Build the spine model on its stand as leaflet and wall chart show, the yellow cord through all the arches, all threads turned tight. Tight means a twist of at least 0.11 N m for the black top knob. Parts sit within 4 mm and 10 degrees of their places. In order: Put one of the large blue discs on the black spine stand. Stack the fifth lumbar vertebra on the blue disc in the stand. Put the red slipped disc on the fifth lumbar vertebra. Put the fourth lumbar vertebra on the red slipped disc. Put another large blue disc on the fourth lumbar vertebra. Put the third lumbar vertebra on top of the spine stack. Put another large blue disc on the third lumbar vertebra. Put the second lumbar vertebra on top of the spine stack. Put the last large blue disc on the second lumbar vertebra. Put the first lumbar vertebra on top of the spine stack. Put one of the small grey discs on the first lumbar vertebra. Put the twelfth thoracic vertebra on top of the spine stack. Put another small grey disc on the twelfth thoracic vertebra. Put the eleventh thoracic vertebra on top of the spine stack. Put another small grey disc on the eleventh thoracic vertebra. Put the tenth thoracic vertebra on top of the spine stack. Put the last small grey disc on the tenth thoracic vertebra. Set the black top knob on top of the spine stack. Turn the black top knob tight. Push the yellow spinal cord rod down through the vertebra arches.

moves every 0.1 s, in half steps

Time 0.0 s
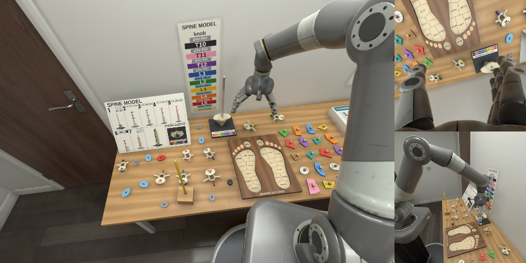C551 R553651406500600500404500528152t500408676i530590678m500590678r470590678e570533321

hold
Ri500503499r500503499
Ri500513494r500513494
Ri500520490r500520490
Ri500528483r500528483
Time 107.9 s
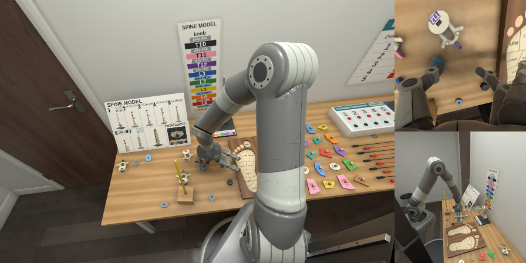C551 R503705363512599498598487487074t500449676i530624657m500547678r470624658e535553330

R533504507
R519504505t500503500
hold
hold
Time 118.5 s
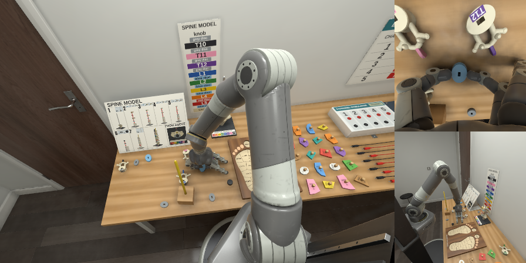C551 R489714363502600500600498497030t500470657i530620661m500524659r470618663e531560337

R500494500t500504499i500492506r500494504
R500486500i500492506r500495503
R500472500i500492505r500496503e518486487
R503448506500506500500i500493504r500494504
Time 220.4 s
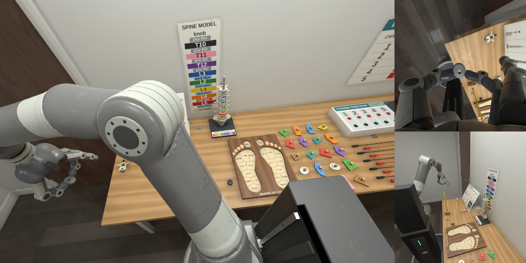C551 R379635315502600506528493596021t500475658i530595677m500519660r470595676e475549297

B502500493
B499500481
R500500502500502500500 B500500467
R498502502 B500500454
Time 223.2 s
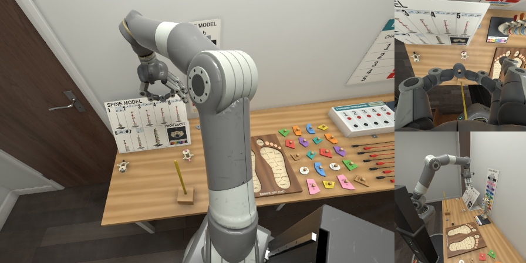C551 R454623401506600500600494499021t500475658i530595677m500519660r470595676e506550320

R576470549500590498500e505514519
R577474543500592500500e507514519
R578476537500592500500e510512515
R577478531500590498500e512508512
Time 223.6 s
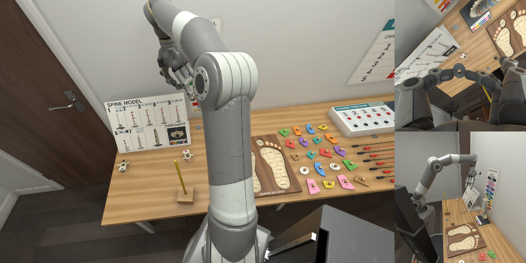C551 R471617411504600495575494434021t500475658i530595677m500519660r470595676e507553324

R574480521500590498500e513504508
R567480514500588498500e514500502
R550474509500582500500e508500499
R535470505500572500500e504500499
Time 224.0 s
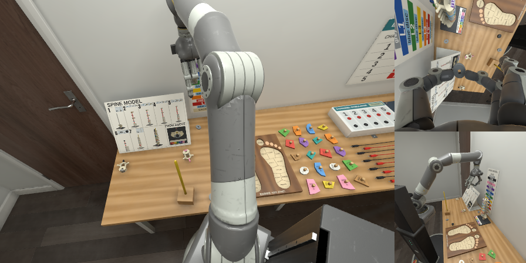C551 R485612414501600493525493403021t500475658i530595677m500519660r470595676e510553325

R545474517500556498500
R566478532500540498500
R588486549500524500500
R600492558500514500500
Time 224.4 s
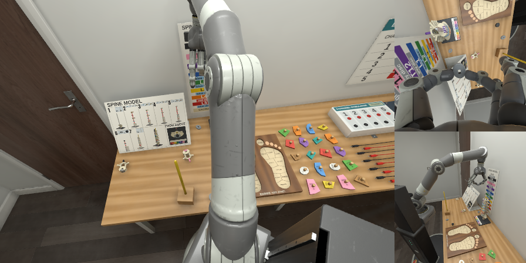C551 R499606421499600493485493401021t500475658i530595677m500519660r470595676e512558330

R591498551
R573500541500502498500
R551500529
R529502518
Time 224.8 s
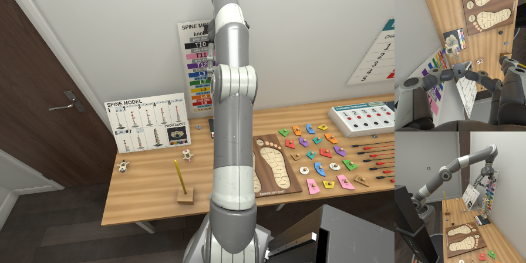C551 R516606430498600493481493402021t500475658i530595677m500519660r470595676e515572343

R513502508
hold
hold
hold
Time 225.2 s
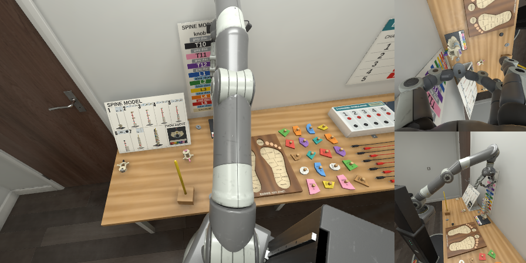C551 R517606431499600493481493402021t500475658i530595677m500519660r470595676e515575345

hold
R502510498498496502500
R504524497496492503500
R508540497496490503500
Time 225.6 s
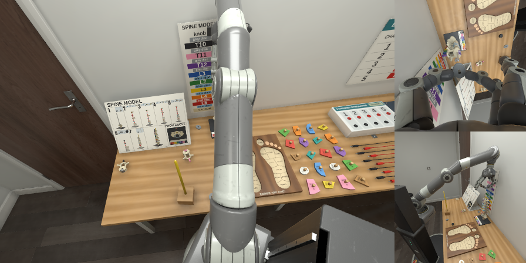C551 R518609431498600491484491402021t500475658i530595677m500519660r470595676e516574344

R506552497496488503500
R504548497498492502500
R500538500e519488491
R500526500500498500500
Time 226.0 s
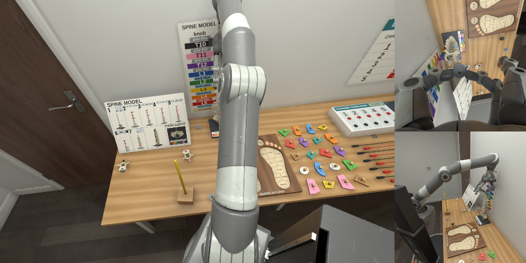C551 R518620431497599489490489401021t500475658i530595677m500519660r470595676e519570341

R502516500
R498508500
hold
hold
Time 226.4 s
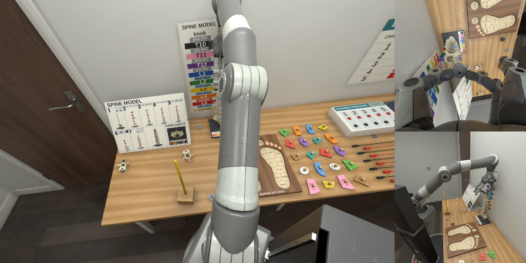C551 R518621431498599489491489401021t500475658i530595677m500519660r470595676e520570341

R500508500
R500522500
R502542500
R502556500
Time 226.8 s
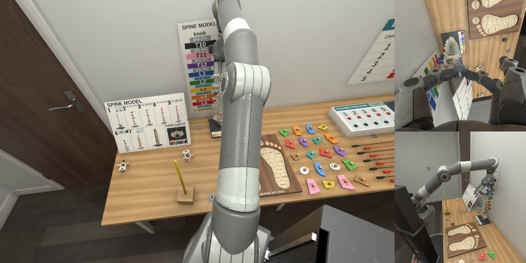C551 R519626431498599489491489401021t500475658i530595677m500519661r470595676e521569340

R500560500
R498552500
R500536500
R500522500
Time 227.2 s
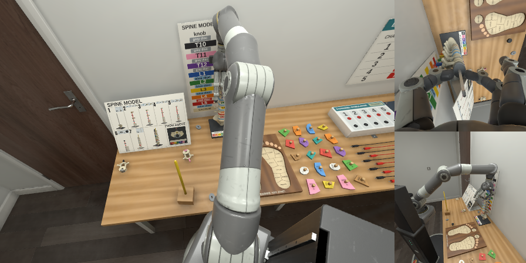C551 R519638431498599489491489401021t500475658i530595677m500519661r470595676e523569340

hold
hold
hold
R500502502t500502499m500497499
R501504504t500499500m500499500
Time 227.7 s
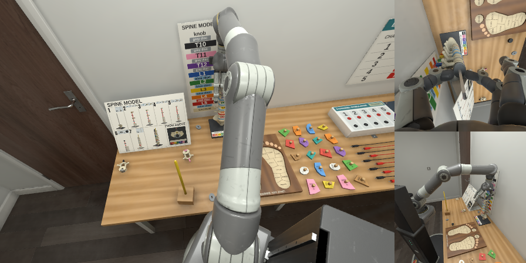C551 R519639431498599489491489401021t500475658i530595677m500520661r470595676e523569339

Rt500498500m500501500
Rt500496500m500503500
Rt500495500m500504500
Rt500493500i500508496m500509500r500509496
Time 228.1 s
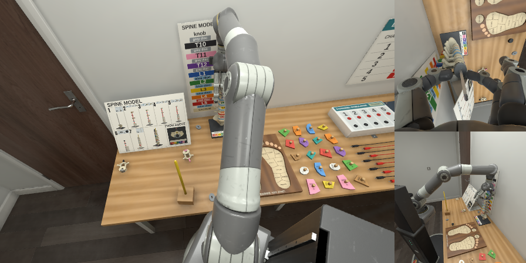C551 R519639431498599489491489401029t500471657i530595676m500523660r470595676e523569340

Rt500496500i500517491m500510500r500516491
Ri500518489m500506500r500517490
Ri500515490m500501500r500516489
R500498500t500498501i500512491m500501500r500513491
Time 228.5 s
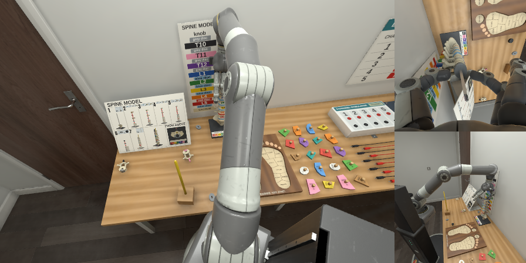C551 R519639431498599489491489401039t500468657i530613666m500531660r470612666e523569340

R500486500t500495501i500511491m500504500r500510493
R500470500t500495501r500507495
R500442498i500504496r500504497
R500416498i500502498r500502498
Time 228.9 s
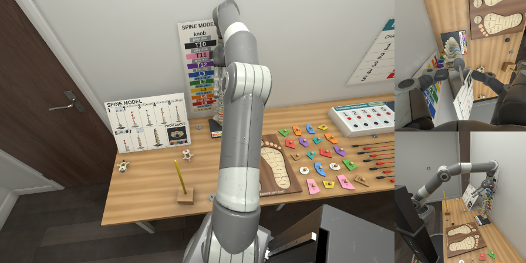C551 R519630431498599490491489401047t500464658i530623658m500534661r470624658e522569340

R498404498500496500500
R492408499500492500500
R486432498500486500500r500503497
R479462495500480500500
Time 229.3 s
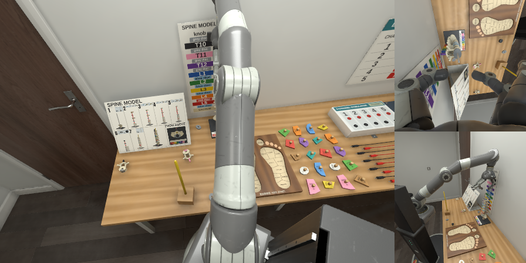C551 R517612431498600490499490400048t500463658i530624657m500535661r470622660e517572343

R474504492500472498500e498482486
R466540487502464498500e509460466
R461564482502458500500e514454457
R456576476502456502500i500501500
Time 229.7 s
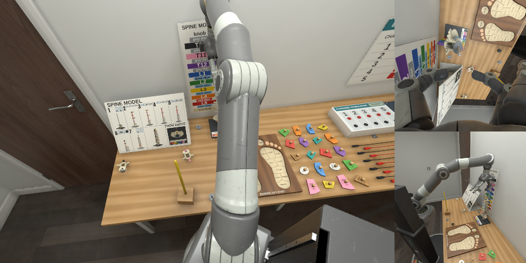C551 R509622428502600491527491404048t500463658i530624657m500535661r470622659e518565337

R451586469502452502500
R445594458504442501500
R440596449504434501500
R436594441502432502500e509474468
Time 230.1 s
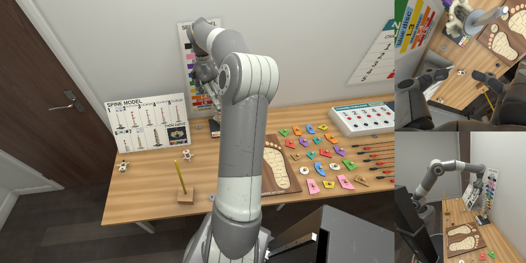C551 R497643418504600494567493426048t500463658i530625657m500535661r470622659e519557329

R438592439502430502500e513482476
R440592436503430504500
R437590435501430504500
R437592435500430502500
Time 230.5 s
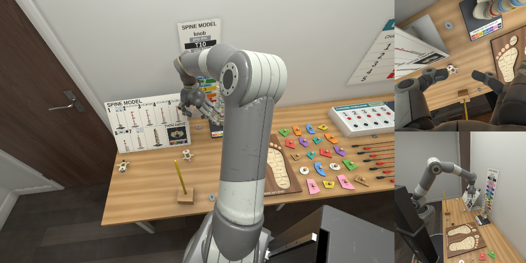C551 R485661406505600498594495465048t500463658i530625657m500535661r470622659e520554325

R438594439501430504500e505508507
R440594438501430504500e509516517
R445592442501436504500e504520524
R452590451501446504500e497526531
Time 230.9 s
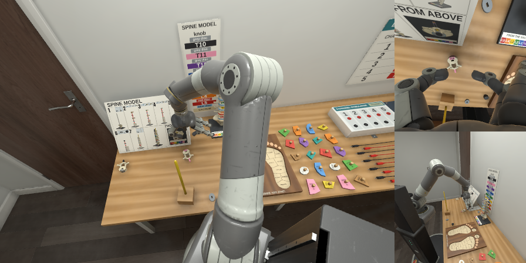C551 R470684391503600500597497523048t500463658i530625657m500535661r470622659e520558329

R464586465501460504500e495530535
R481578481500478502500e494534537
R493564491500492502500
R497544496500498502500
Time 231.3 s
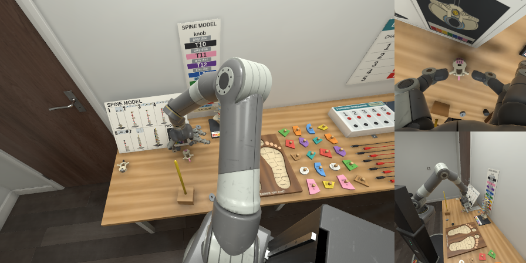C551 R466700387502600500593498537048t500463658i530625657m500535661r470622659e519565336

R500524498
hold
hold
hold
hold
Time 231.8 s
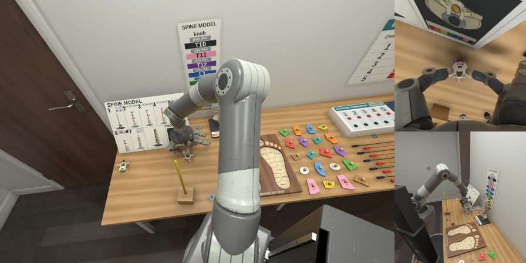C551 R466702387501600501593499537048t500463658i530625657m500535661r470622659e519566338

R502514500
R502530500500502500500
R500542500
R500544500
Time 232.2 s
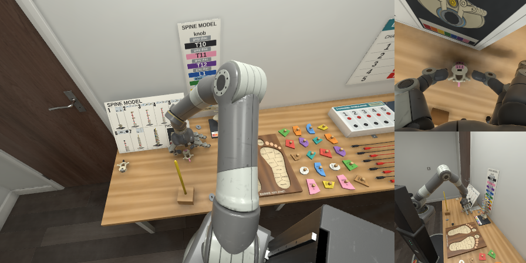C551 R466708387501600500593499537048t500463658i530625657m500535661r470622659e518569340

R502536500
R500522500
hold
hold
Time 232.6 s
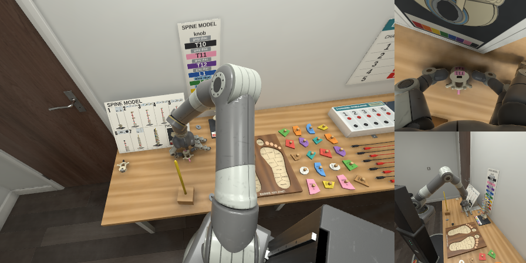C551 R467713387501600500593499537048t500463658i530625657m500535661r470622659e516572343

R500500500
Re504504501
hold
hold
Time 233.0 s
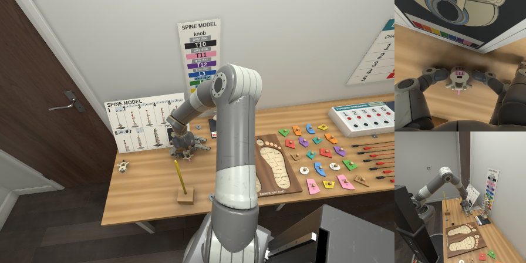C551 R467714387501600501593499537048t500463658i530625657m500535661r470622659e517572343

Rt500504499m500496499r500503498
Rt500512499m500488499
Rm500488500
Rt500511500m500489500
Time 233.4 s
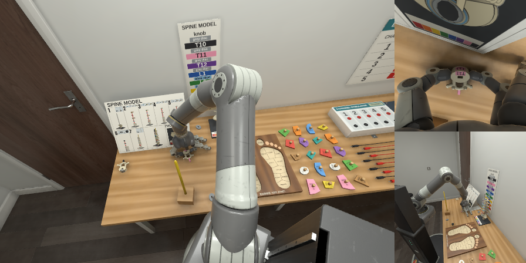C551 R467713387501600501593499537035t500470658i530625657m500528661r470624657e517572343

Rt500500499i500499501m500498498r500499501
Rt500502498i500495504m500494496r500494505
Rt500504496i500493506m500490494r500493506
R500502500i500493506m500491496r500492506
